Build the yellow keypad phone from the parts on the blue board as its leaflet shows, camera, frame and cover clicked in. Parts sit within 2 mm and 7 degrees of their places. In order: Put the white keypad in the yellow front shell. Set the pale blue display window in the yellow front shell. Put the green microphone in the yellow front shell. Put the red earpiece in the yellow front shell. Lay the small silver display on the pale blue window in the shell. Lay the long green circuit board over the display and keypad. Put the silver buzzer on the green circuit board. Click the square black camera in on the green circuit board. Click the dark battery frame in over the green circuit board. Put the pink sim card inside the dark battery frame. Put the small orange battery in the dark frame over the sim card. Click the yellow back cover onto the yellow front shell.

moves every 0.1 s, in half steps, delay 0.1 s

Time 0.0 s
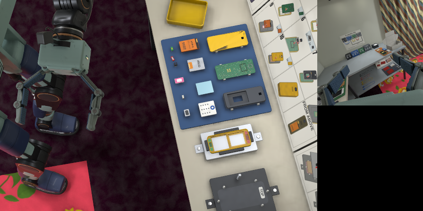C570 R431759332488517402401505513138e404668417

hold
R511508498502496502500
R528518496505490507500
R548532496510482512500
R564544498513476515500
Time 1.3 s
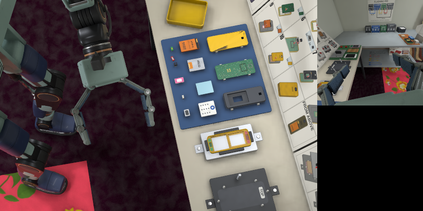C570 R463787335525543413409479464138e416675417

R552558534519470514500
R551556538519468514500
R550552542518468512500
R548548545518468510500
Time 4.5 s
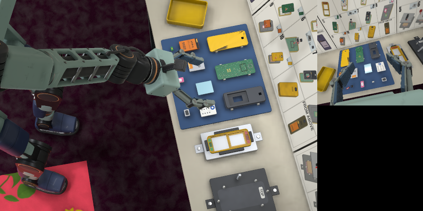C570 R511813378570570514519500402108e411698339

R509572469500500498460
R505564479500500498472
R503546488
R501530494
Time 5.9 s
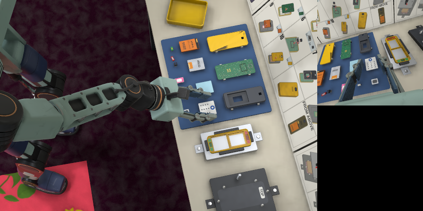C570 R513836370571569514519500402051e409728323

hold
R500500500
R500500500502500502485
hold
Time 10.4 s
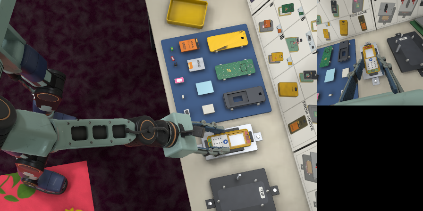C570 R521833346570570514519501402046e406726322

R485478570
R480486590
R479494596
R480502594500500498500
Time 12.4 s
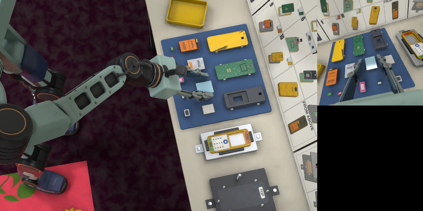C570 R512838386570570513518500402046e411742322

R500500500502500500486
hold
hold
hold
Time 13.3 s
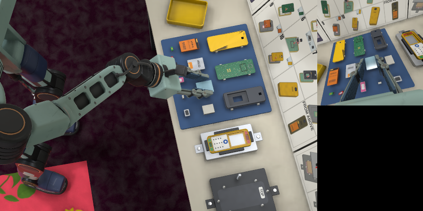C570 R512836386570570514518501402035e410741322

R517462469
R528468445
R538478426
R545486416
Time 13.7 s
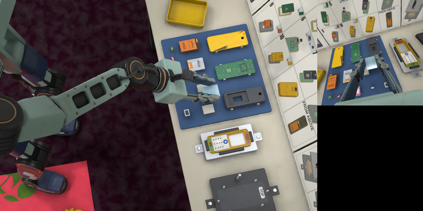C570 R515829379570570514518501402035e409731323

R545492418
R545498418498500502500
R542506421
R538512428
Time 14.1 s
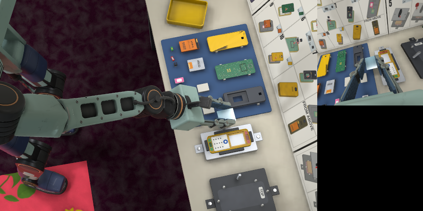C570 R525827361570570514519501402035e412723326

R531516443
R518516463
R511518478
R504516491
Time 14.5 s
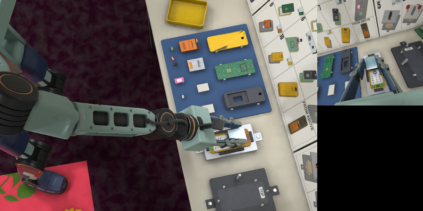C570 R532831348570570514519501402035e417722330

R500512498
R500508500
hold
R500502500
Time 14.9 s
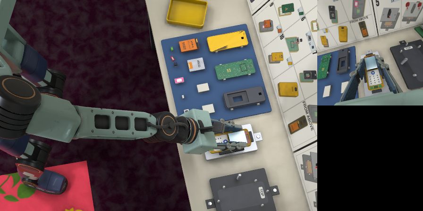C570 R532833348570570514518501402035e418725330

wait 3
R500502502
R500502502500500498500
R500502502
R500504500
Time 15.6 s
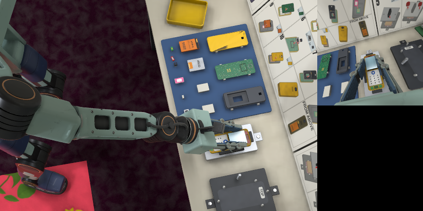C570 R532834348570570514518501402035e417726329

hold
hold
hold
R500498498
R500496498
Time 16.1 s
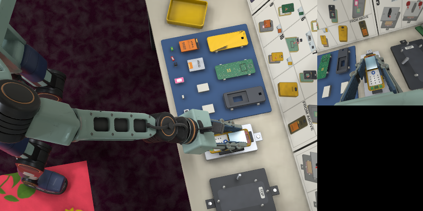C570 R532834348570570514518501402035e417727329

R500498498
R498502500
hold
hold
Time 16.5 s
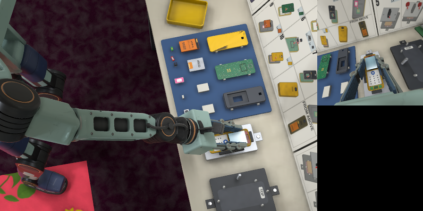C570 R532834348570570514518501402035e417727329

hold
R500500500500500500510
R500500500500500500506
hold
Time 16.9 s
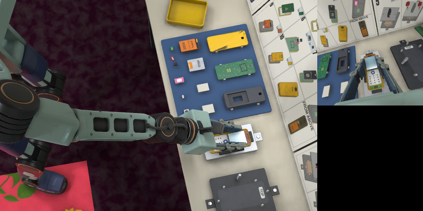C570 R532834348570570514518501402038e417727329

hold
hold
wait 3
R496486507500500500482
R488470520500500502500
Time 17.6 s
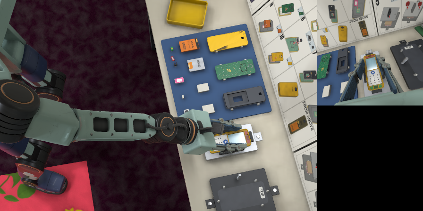C570 R532834348570570514518501402042e417727329

R471464547499500506500
R458472573498500508500
R450480587498500510500
R448486587497500512500
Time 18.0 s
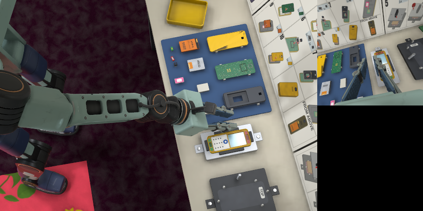C570 R526827357568572513518500402024e415719330

R447492593499500512500e503472515
R445498592500502510500e507484514
R445500592498502510500e514484519
R448500591498500510500e523484527
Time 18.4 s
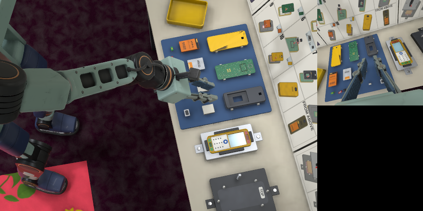C570 R513825379562578511517501401024e415713333

R447504593497500512500e528486531
R448508589497500512500
R448512589497500512500
R448516587500500510500
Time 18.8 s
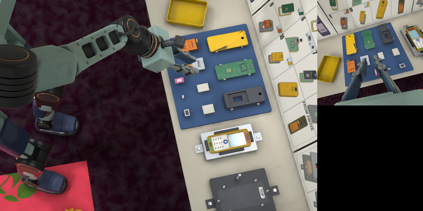C570 R502826399555583509517500401024e421711339

R454520578500500508500
R461526565498500508500e537524528
R476526544499500506500
R487522524
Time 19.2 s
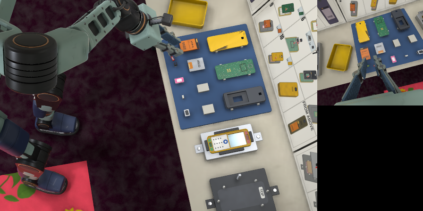C570 R492831415550586508517500401024e429714346

R494514511
hold
hold
hold
R500506500502498502500
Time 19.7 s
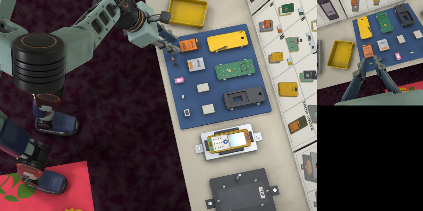C570 R491834417550586508516500401024e432717348

R500512500502496502500
R500514500
R498514500
hold
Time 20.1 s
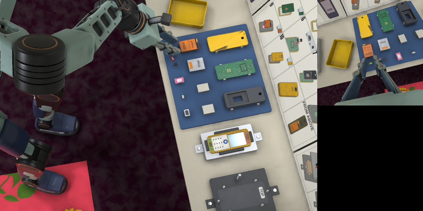C570 R491836417549587510518501402024e432718347

hold
hold
R500500502500500500486
hold
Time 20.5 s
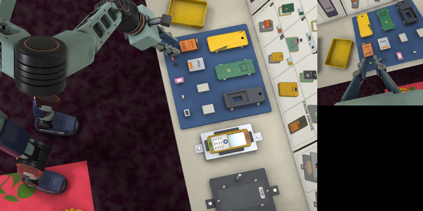C570 R491837417549587510518501402023e432719347

hold
hold
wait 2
R501486496
R504470491
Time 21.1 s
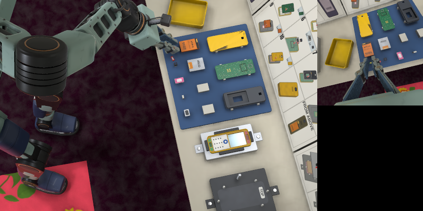C570 R491837417549587510518501402012e432719347

R512460466e470456489
R519460439500500502500e457450480
R528466416e452452477
R533476407
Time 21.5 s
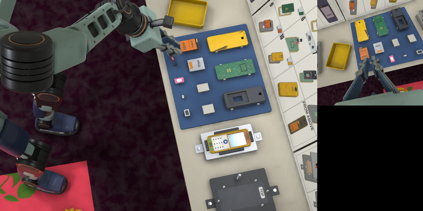C570 R493830412549587510518501402012e426710345

R534486401
R534492401
R534496399e479480495
R534498399e486484499
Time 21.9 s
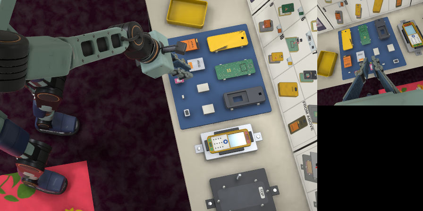C570 R501825389548587510518501402012e418702343

R534500399e492490500
R534502401e490514479
R534508401e477548446
R534514401
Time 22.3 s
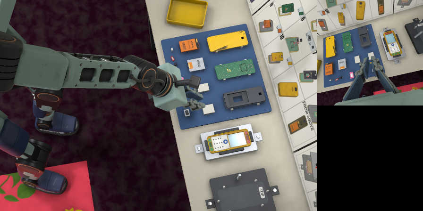C570 R508825367549587510518501402012e415701341

R529518412
R525522430
R519524451
R511524470
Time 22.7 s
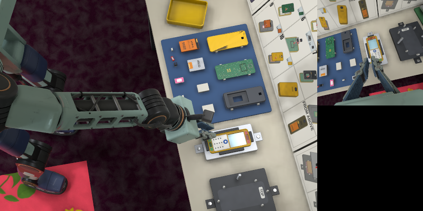C570 R515829349549587510518501402012e410716328

R505516489
R501510496
R500506500
R500506500
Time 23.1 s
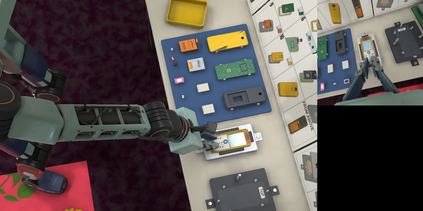C570 R516833345549587510518501402012e410721326

hold
hold
hold
R500502500
R502504500
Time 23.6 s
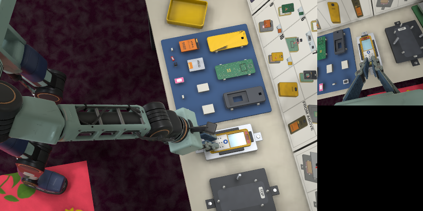C570 R516834345549587510518501402012e411721326

R502504500
hold
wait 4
R498498500
R498500500
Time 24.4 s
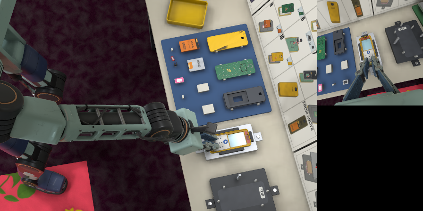C570 R516834345549587510518501402012e411722327

R500502500
hold
hold
hold
R500500500500500500504
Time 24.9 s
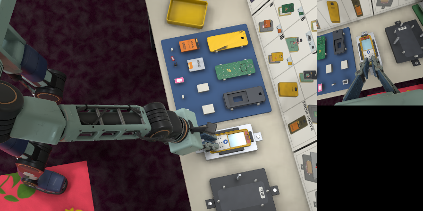C570 R516834345549587510518501402012e411722327

hold
hold
hold
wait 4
R496484507500504498500
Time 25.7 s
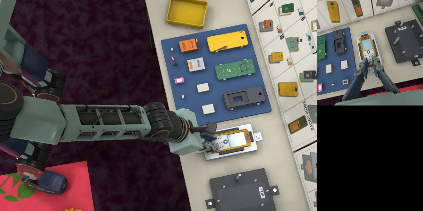C570 R516834345549587510518501402016e411722327

R495470515500508498500
R493472521498510498500
R494486519500512498500e525442546
R494494519500510498500e534442559
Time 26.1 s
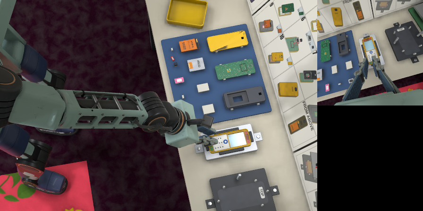C570 R515830348551586507512500401016e412714331

R492494519500510498500e540442572
R486504526500510500500e555438604
R489498522500512500500e566438639
R490486527500516498500e563444661
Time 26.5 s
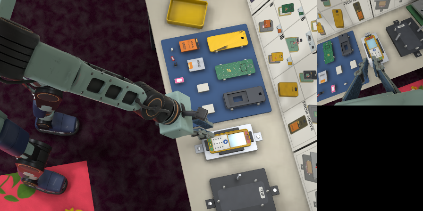C570 R513830353552585504505501400016e422701347

R491480531499522496500e548458658
R486488536499524496500
R484492546499528496500
R477494557497534495500
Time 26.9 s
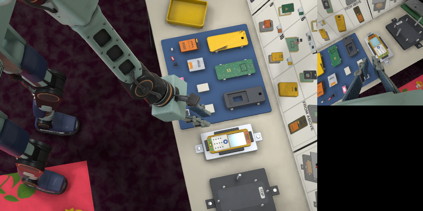C570 R511826360556583495490502401016e432692379

R476496564495538495500
R473498568495540495500
R473502566495538495500
R471504565495538495500
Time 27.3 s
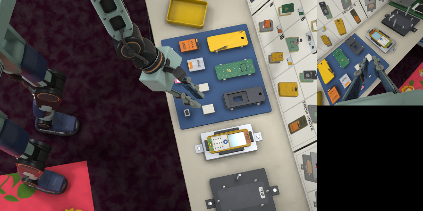C570 R506825372556581481467501406016e434691412

R471506567495540495500
R473506568495538495500
R473508568495538497500
R471510567493540496500
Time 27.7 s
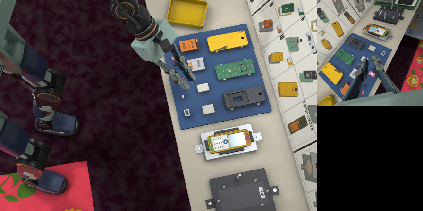C570 R500825388551577462439501421016e426699444

R471514567493538496500
R473516568493538494500
R476518564493536494500e423614592
R479522559493532496500e437604566
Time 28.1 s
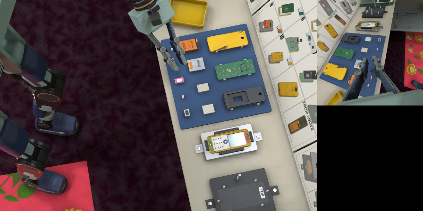C570 R494828402540573445419501441016e409717471

R482524543494524499500e459580538
R488526526496516499500e479558520
R493522515498510500500e492532508
R497512505
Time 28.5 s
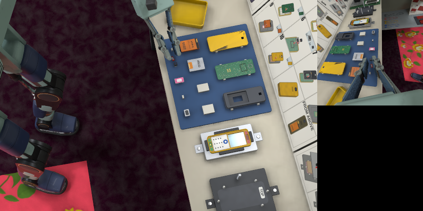C570 R491833411532571437411500455016e399735482

hold
hold
R502508500
R504518501
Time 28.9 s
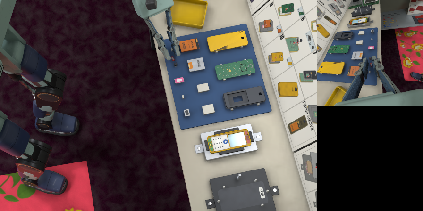C570 R491834412531571437410500456016e399737482

R504520501
R502518500
R500516498
R500514498
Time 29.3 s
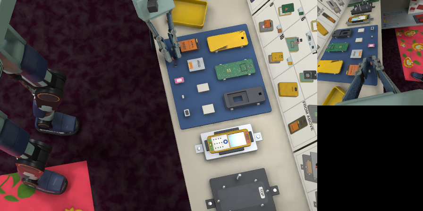C570 R491838412531571437410500456016e400740482

hold
R500502502
R500502502500498500491
hold
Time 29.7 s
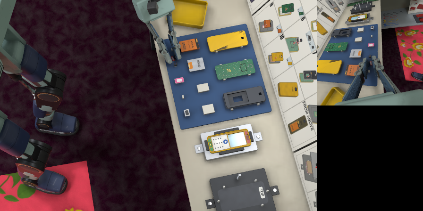C570 R491839411531571437410500456016e401741481

hold
hold
hold
hold
hold
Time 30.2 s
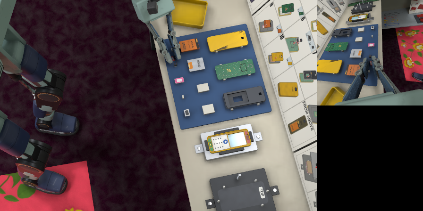C570 R491839412532571437411500455009e400741482

hold
hold
hold
R500488500
R500474498
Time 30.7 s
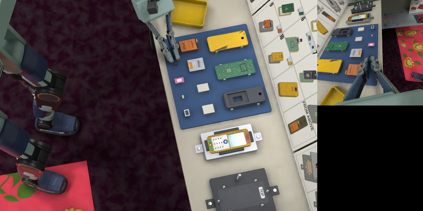C570 R491839412532571437411500455006e400741482

R506462491500502500500
R515458479500504500500
R536460459500506500500e537480479
R552464438500508500500e560492468
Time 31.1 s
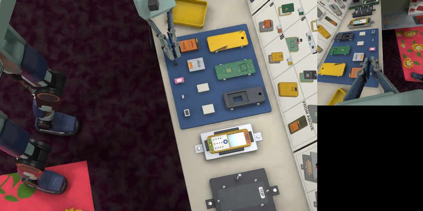C570 R493832410531571437410500456006e402735480

R561472425500510500500e572498458
R564480420500510500500e576502451
R564488422500510500500e575510447
R564490420500510498500e574514442
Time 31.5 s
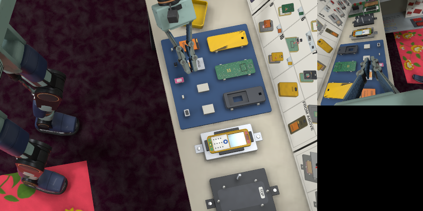C570 R505826395526571435407500462006e416734472

R567492418500510498500e571518438
R564498420500508500500e570524431
R566502422500508500500e568528425
R566504422500510498500e563532419
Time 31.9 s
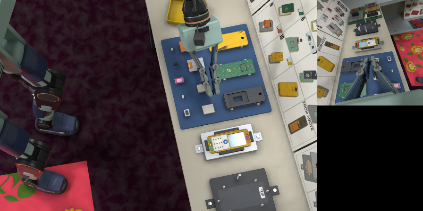C570 R518825379521571433405500469006e432739458

R564506420500510498500e558536412
R562512421500508498500
R556518432500506498500
R547520445500506498500
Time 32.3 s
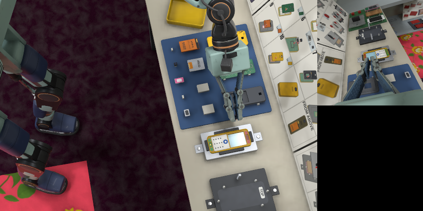C570 R533827360515571431403499478006e446747438

R533522462
R519522480
R510516492
R505510497
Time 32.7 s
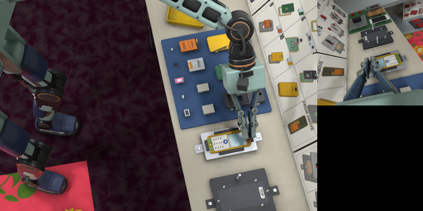C570 R540831351513571431402499481006e451754423

R502508500
R500506502
hold
hold
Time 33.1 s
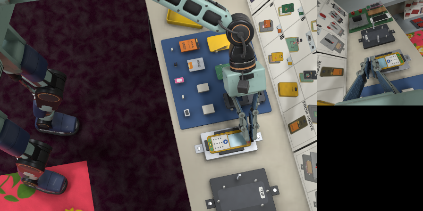C570 R541833351514571431402500480006e451756422

hold
R498504502
R497506505
R497508505
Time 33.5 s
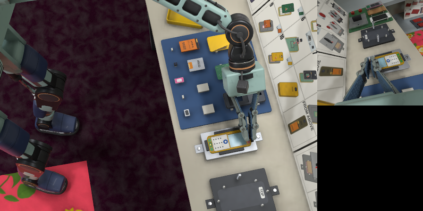C570 R541833351514571431402500480006e451756422

R500510502498498500500
hold
R502504500500500500500
hold
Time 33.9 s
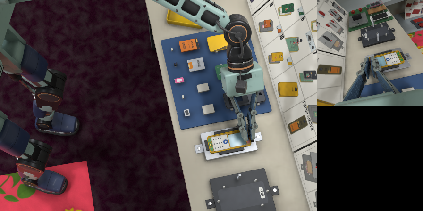C570 R540835352514571431402500480006e450757423

hold
hold
R498498500
hold
R500500500
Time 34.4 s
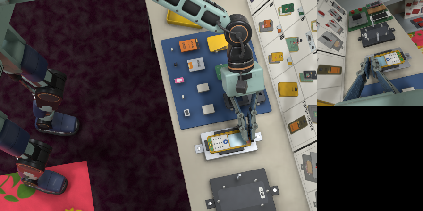C570 R540835352514571431402500480006e451757423

hold
R500502498
hold
hold
